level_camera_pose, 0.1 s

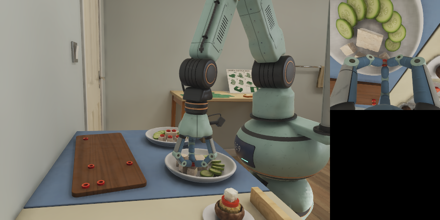R 85 272 587, 0 100 0, -1 0 -100, 11, tips 0 -14 132, 12 7 132, -11 7 132. Base. Camera 309, 1 20 98, 100 -3 0
R521568397500600500499500400011t500500500i500500500m500500500 B500500500

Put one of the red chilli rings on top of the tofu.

R521569397500600500499500400000t500502498i497497498m503497498
